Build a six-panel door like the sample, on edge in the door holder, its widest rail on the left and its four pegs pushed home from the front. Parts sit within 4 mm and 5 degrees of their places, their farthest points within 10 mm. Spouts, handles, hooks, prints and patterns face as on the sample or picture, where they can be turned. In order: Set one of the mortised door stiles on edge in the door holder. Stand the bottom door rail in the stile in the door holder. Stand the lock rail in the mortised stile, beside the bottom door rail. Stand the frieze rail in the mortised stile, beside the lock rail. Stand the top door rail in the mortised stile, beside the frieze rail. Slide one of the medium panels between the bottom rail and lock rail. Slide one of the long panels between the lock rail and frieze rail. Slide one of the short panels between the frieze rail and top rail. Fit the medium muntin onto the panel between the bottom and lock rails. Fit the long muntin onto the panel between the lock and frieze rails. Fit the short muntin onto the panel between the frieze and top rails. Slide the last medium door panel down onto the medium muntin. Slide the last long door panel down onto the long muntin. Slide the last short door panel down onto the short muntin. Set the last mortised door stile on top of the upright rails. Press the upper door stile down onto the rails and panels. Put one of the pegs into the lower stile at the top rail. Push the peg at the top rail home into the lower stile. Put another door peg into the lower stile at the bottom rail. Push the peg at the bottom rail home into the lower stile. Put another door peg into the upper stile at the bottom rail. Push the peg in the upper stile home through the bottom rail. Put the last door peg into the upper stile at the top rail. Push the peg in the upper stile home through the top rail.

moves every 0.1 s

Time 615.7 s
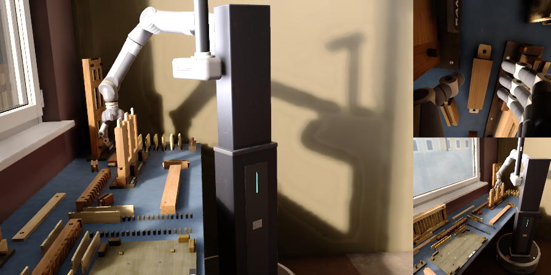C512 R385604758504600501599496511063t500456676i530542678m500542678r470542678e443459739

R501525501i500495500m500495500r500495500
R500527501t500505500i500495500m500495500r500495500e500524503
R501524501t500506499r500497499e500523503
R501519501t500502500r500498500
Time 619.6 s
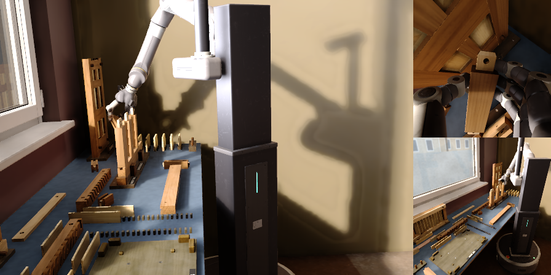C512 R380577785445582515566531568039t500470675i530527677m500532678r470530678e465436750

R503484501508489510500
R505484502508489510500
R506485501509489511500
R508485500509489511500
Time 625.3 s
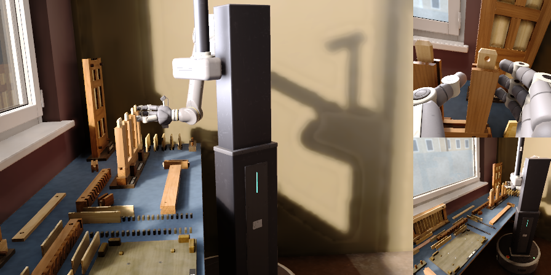C512 R413572762400500504504491599057t500459675i530539678m500539679r470538678e500476772

R510500500
R517500499
R524500498
R524500498
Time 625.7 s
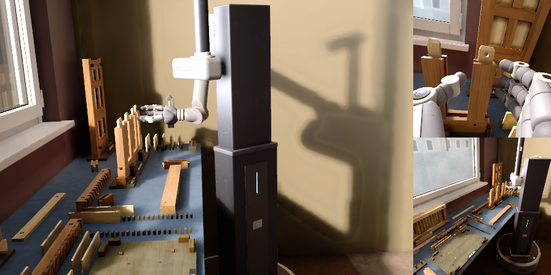C512 R422572762400500504504491599057t500459675i530539678m500539679r470538678e504476773

R518500499e508499502
R510500499e502501500
hold
hold
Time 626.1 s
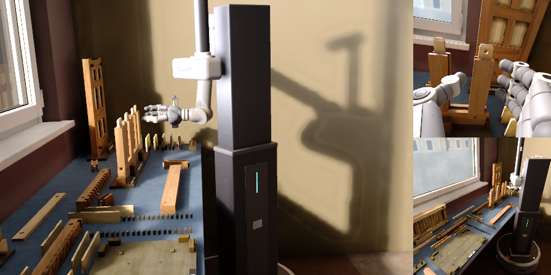C512 R425572761400500504504491599057t500459675i530539678m500539679r470538678e507476773

R500499500
hold
R500501501501500499500t500508501i500491500m500490500r500491500
R501501503503499497500t500511501i500488500m500487500r500488500
R502502505505499494500t500511501i500488500m500487500r500488500
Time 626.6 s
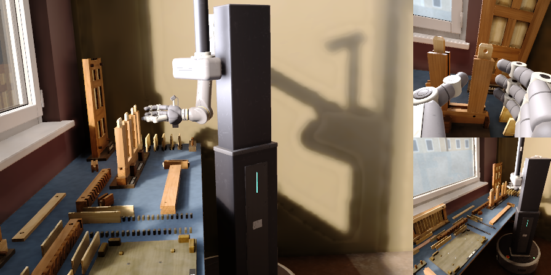C512 R426572762400502504503488599045t500464676i530532678m500532679r470532678e506474773

R503503508507499491500t500512500i500488500m500488499r500488500
R504504510509498489500t500506500i500495500m500493500r500494500
R503505511511497487500t500506500i500495500m500495500r500495500
R504505512511497487500t500503499m500498499r500498499
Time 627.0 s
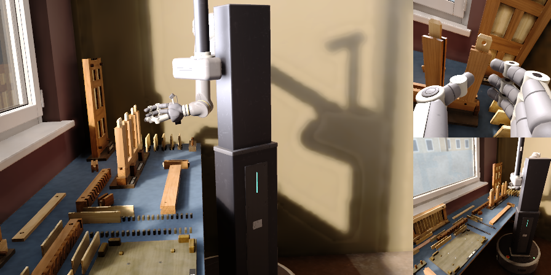C512 R427575766401517502497474597025t500474676i530523678m500522679r470522678e499464771

R504505512511496487500t500509497i500495498m500495498r500495498
R504505512511496486500t500503499i500499499m500498499r500498499e472475490
R503504511511495486500t500506498i500497499m500497499r500497499e470476488
R503504511511495487500t500508497i500496499m500496499r500496499e473480488
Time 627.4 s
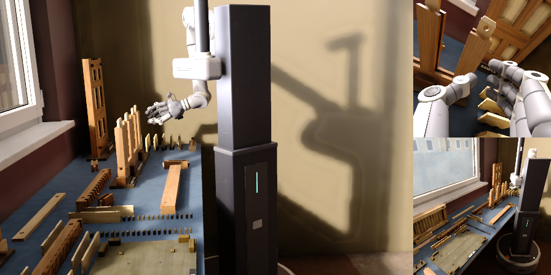C512 R429577771407536500484459590016t500479675i530520677m500518677r470519677e488454767

R504505512510495487500t500499501i500501501m500501501r500501501
R504505512510494486500t500496502m500503501r500503501
R503505512510493486500
R503505511509493487500
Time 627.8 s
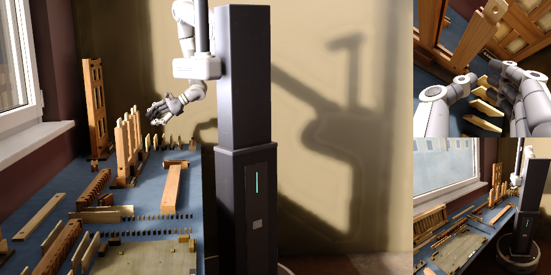C512 R431580777416554499467450580017t500479675i530520678m500519678r470520678e476446761

R503505511509493487500
R503505512509492487500
R503505512509491487500e472493482
R503505512508491487500
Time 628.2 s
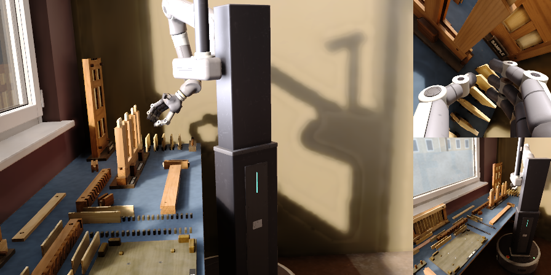C512 R432583782427569498448447567019t500478676i530520678m500520678r470520678e466443753

R503505511507491487500
R503505512507490487500
R503505512507489487500
R503505511506489487500
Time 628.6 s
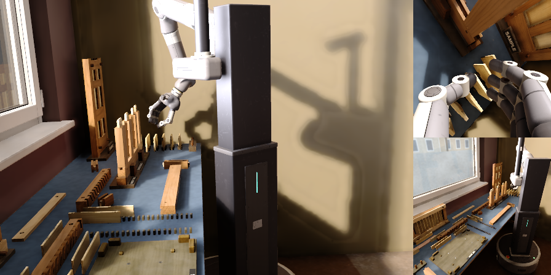C512 R434585788442582496428452551019t500478676i530520678m500520678r470520678e456442746

R503506511506489487500
R503506512506489487500
R503506512505489487500
R502505512504489488500e479513484
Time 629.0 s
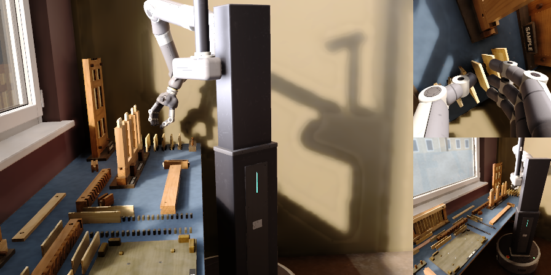C512 R435588793460592495413464533019t500478676i530520678m500520678r470521678e448445740

R503506511504488488500e480515485
R503506511504487487500
R503506512503488487500
R502505511502489488500
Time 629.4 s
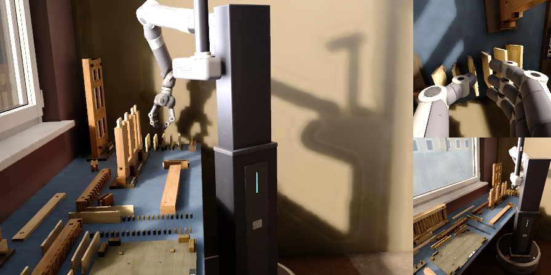C512 R437591798479598494403480514019t500478676i530520678m500520678r470521678e440453734

R502505510502489490500
R502505508502491492500
R502503505501494494500
R500501503500497496500
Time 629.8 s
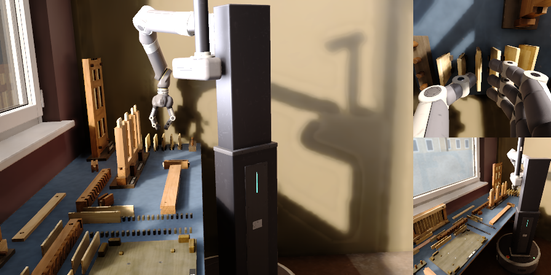C512 R438593802492600495400492500019t500478676i530520678m500520678r470521678e437459731

hold
hold
hold
R501506500501499500500t500501500i500499500
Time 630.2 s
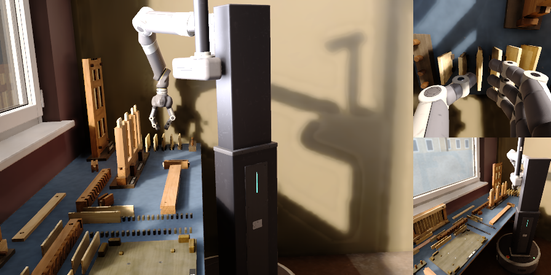C512 R438593802494600495400494499019t500478676i530520678m500520678r470521678e436460731

R502513500t500507498i500496499m500496499r500497499
R502517500t500502499i500499500m500499500r500499500
R502517501t500509497i500496499m500495499r500496499
R501516500t500500501i500500501m500501500r500501500
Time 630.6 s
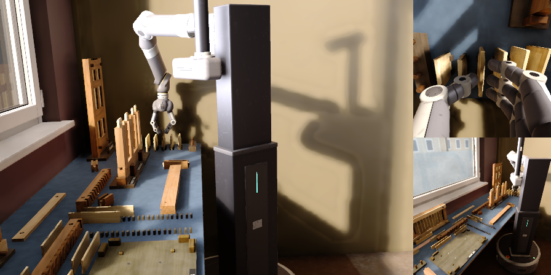C512 R439600802494600495400494498013t500482674i530518678m500518677r470519677e437465732

R500515500500500501500t500506498i500497499m500497499r500498499
R500513500t500496502i500501501m500501501r500500501
R500510500
hold
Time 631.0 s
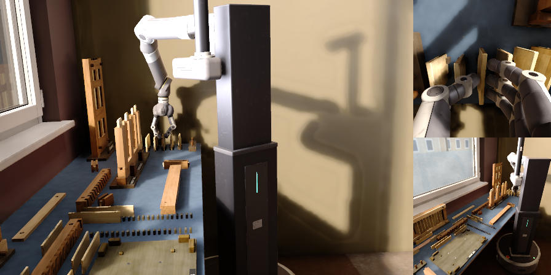C512 R439605802494600495400494498012t500482675i530518678m500518678r470518678e437469734

hold
R500500500
hold
Rt500504500i500495500m500496500r500497500
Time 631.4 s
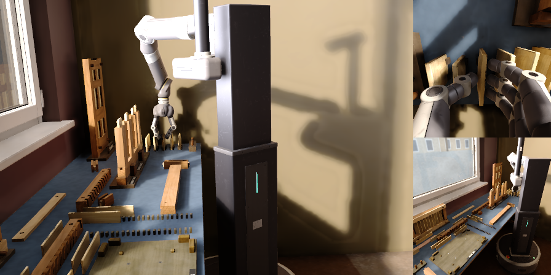C512 R439606802493600495400493498015t500480676i530518678m500518678r470518678e437469734

Rt500505500i500494500m500495500r500496500
Ri500494500m500495500r500495500
Rt500505500i500494500m500495500r500495500
R500500500t500499500i500499499m500495500r500495500
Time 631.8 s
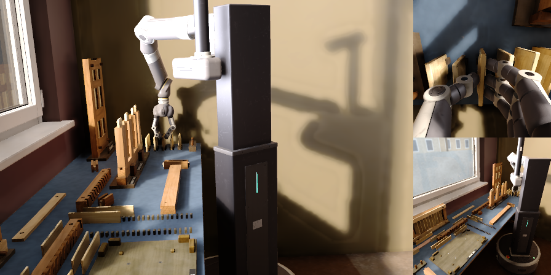C512 R439606802494600495400493498007t500484676i530513679m500514678r470514678e437469734

Rt500502499i500498499m500499499r500499500
Rt500507497i500496498m500498498r500498499
Rt500512495i500494498m500497498r500497498
Rt500513495i500493498m500495498r500496498
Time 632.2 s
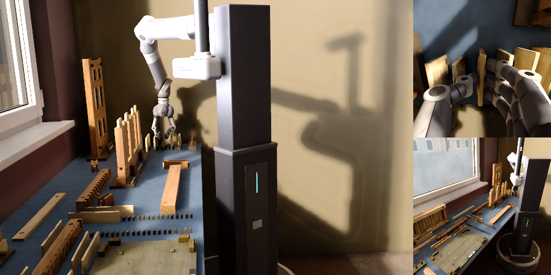C512 R439606802494600495400493498005t500484676i530512678m500513678r470513678e437469734

Rm500494498r500495498
Ri500493497
hold
hold
hold
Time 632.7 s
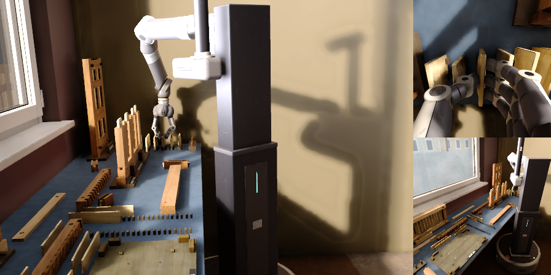C512 R439606802494600495400493498004t500485676i530512678m500513678r470513678e437469734

hold
hold
R500491500
R500481499500499500500
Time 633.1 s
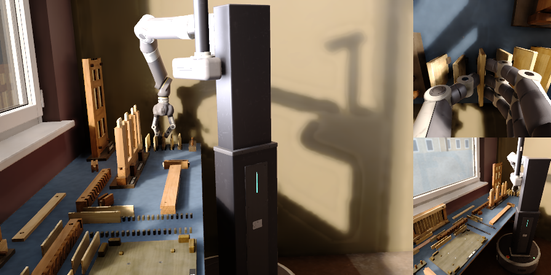C512 R439603802493600495400493498004t500485676i530512678m500513678r470513678e437468734

R501470495500496500500
R502461490500492500500
R503457484501488500500
R505457478501484499500
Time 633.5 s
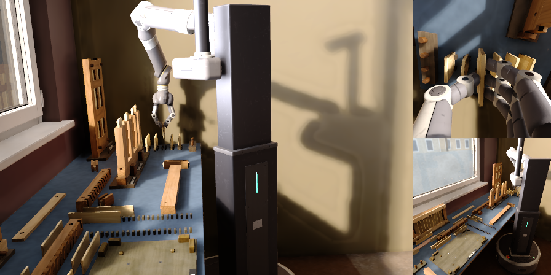C512 R440586797494600496402493483004t500485676i530512678m500513678r470513678e436454728

R505458475501482499500
R505459475501482500500e497465473
R505460476501482500500
R504462475500482499500
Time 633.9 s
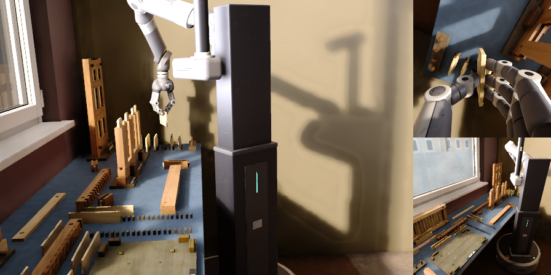C512 R443568786495600497410494456004t500485676i530512678m500513678r470513678e435436715

R503465475500482499500
R502468476501482499500
R501471476501482499500
R500473476500482499500
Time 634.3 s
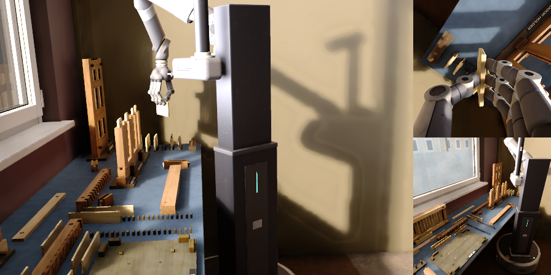C512 R444554775496600497426496433004t500485676i530512678m500513678r470513678e437423703

R499476476500482499500
R498479476500482499500
R497481476500482499500i500494498r500494497
R496483476500482499500
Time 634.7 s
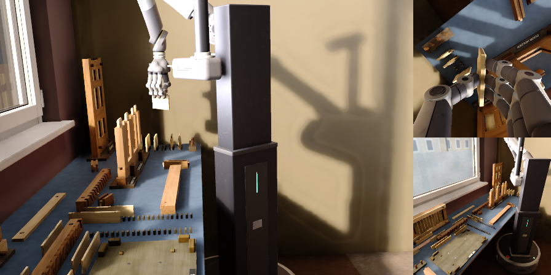C512 R443544764498600497447497415004t500485676i530512678m500513678r470513678e442413691

R496484476500482499500
R497484476501482500500
R496485476501482500500
R496486476500483499500
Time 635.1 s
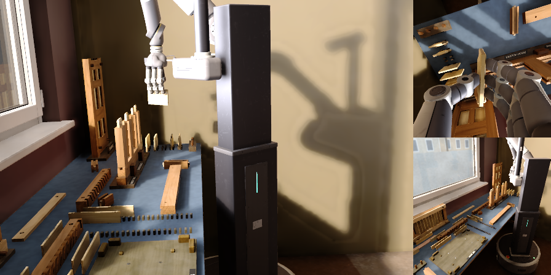C512 R442537753499600498473498404004t500485676i530512678m500513678r470513678e448405680

R495487476500483499500e512488476
R494487476500482499500
R495488475500482499500
R495489475500482499500
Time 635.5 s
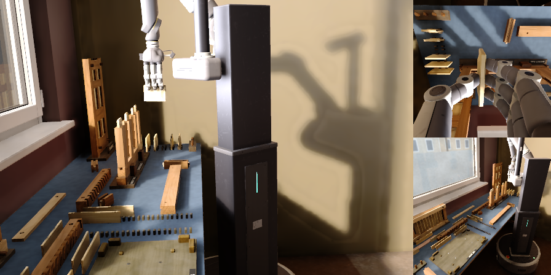C512 R440532741500600499501499400004t500485676i530512678m500513678r470513678e455399670

R494491476500482499500
R493492476500482499500
R492493476500482500500
R493494476500483500500
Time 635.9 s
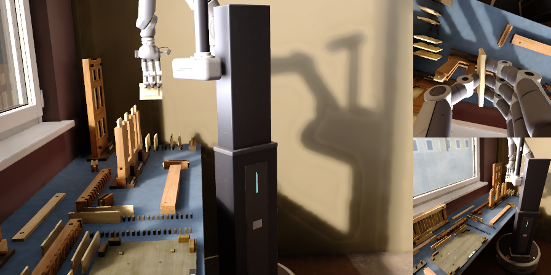C512 R437528731501600500529500404004t500485676i530512678m500513678r470513678e463394663

R493495476500483499500
R492495476500482499500
R491496476500482499500
R491497476500482499500
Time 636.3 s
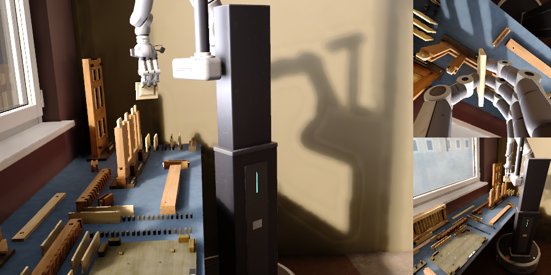C512 R434527720503600501554500416004t500485676i530512678m500513678r470513678e470391658

R492497475499482499500
R491497475499483499500
R490498476500482499500
R489500476500482499500
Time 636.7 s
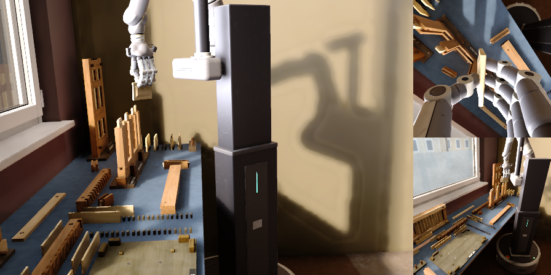C512 R430526708504600502576498435004t500485676i530512678m500513678r470513678e475389654

R488500476499483499500
R487501476499482499500
R486502476499482499500
R485503475499482499500
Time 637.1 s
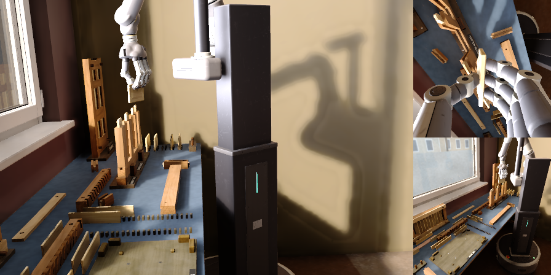C512 R424527697505600502591496458004t500485676i530512678m500513678r470513678e476389651

R485504476500482499500
R484504476500483499500
R483505476499483499500
R483506476499482499500
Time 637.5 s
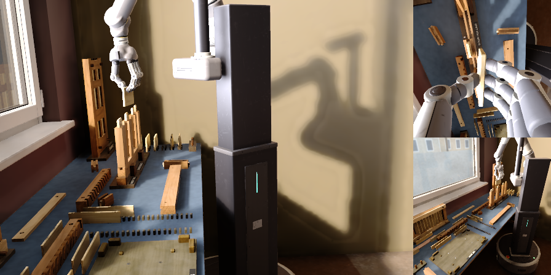C512 R417529686507600504599494484004t500485676i530512678m500513678r470513678e474391648

R484508478499484499500
R487511481499487499500
R492514489499492500500
R497514496499496501500
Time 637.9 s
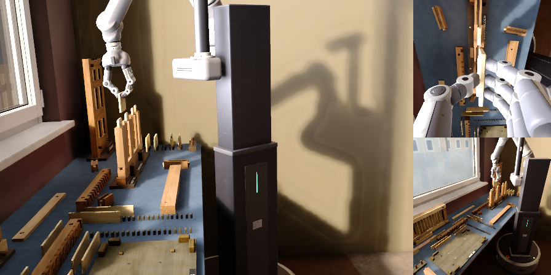C512 R412534679507600504600493502004t500485676i530512678m500513678r470513677e470395644

R500509500
hold
hold
hold
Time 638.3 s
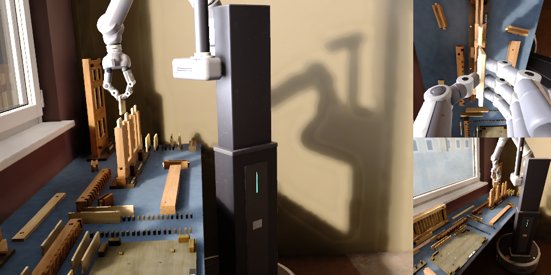C512 R412536679507600504600493502004t500485676i530512678m500513678r470513677e468396644

R500505501502501499500
R499512502502502499500
R499515501
R500515501501500500500
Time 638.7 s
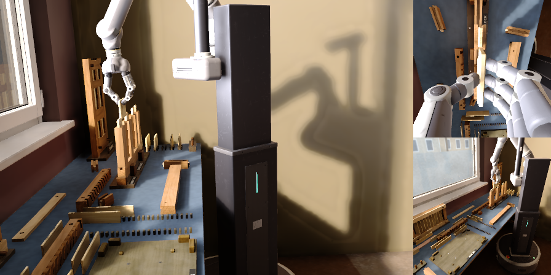C512 R412541680508600506600492500004t500485676i530512678m500513678r470513677e464399643

R500516501
R501517500500500500500
R500515500
R500515500
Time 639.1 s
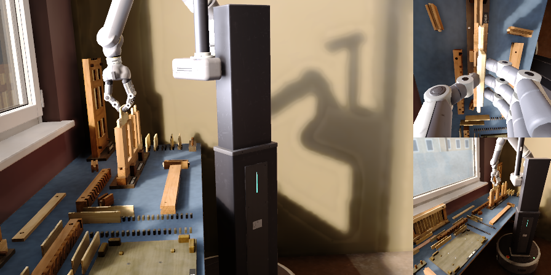C512 R412549680508599506600492501004t500485676i530512678m500513678r470513677e459403642

R500519500
R500525499
R500529500
R500530501
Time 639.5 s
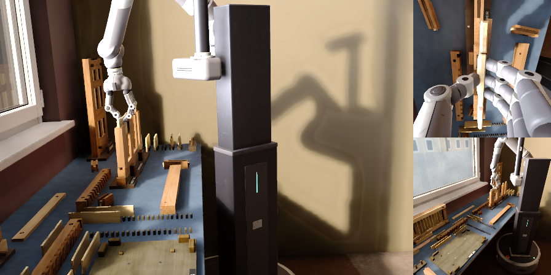C512 R412561680508599506600492501004t500485676i530512678m500513678r470513677e452409642

R500530501
R501530500
R501530500
R500529500
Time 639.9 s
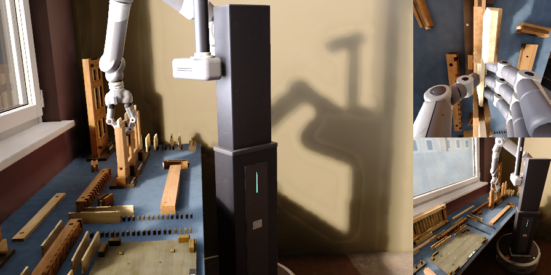C512 R412574680508599506600492501004t500485676i530512678m500513678r470513677e443418643

R500529500
R500528500
R500523500
R501516500
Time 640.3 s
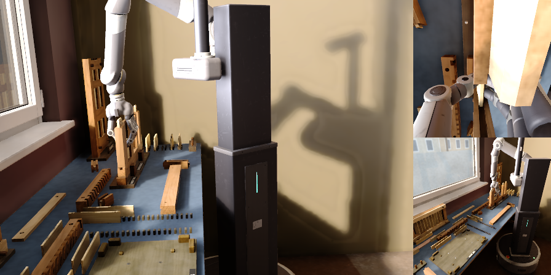C512 R412586680508599506600492501004t500485676i530512678m500513678r470513677e436427645

R501511500
R500507500
R500504500
hold
hold
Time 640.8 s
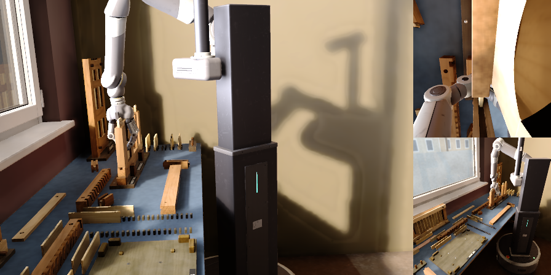C512 R412589680508600506600492501004t500485675i530513678m500513678r470513677e434430647

Rt500505498i500496499m500497499r500497499
Rt500499500i500499500m500499500r500499500
Rt500498500i500502500m500502500r500502500
Rt500497500i500503500m500503500r500503500
Rt500497500i500504500m500504500r500504500
Rt500496500i500504500m500504500r500504500
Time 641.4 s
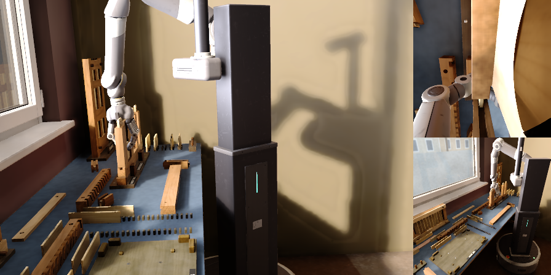C512 R412589680508600506600492501011t500482676i530516679m500516678r470516678e434430647

Rt500497500i500504500r500502500
Rm500502500r500502500
hold
R500500500m500501500
R500496500
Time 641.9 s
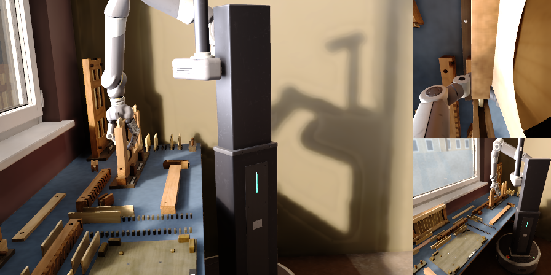C512 R412589680508600506600492501016t500479676i530519679m500518678r470518678e434430647

R500490500
R500481500
R500471500
R501463500t500499500
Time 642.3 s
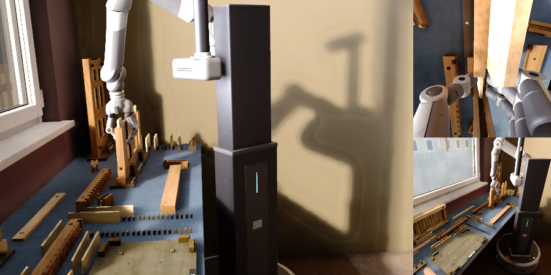C512 R412581680508600506600492501016t500479676i530519679m500519678r470519678e439423645

R501458500
R500455500
R500454500
R501458501
